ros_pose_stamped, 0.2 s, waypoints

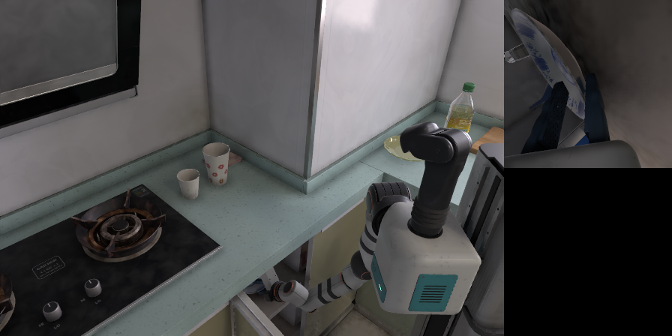R 386 -357 422, 52 -57 -64, -42 48 -77, 30. Camera 394 638 1620, 2 -83 -55, -100 -2 -1
pose: {position: {x: 0.3856, y: -0.3574, z: 0.4221}, orientation: {x: -0.321, y: 0.845, z: -0.398, w: 0.154}}
gripper: {position: 0.0297}

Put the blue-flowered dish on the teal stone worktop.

pose: {position: {x: 0.3856, y: -0.3578, z: 0.4218}, orientation: {x: -0.321, y: 0.845, z: -0.398, w: 0.154}}
gripper: {position: 0.0000}
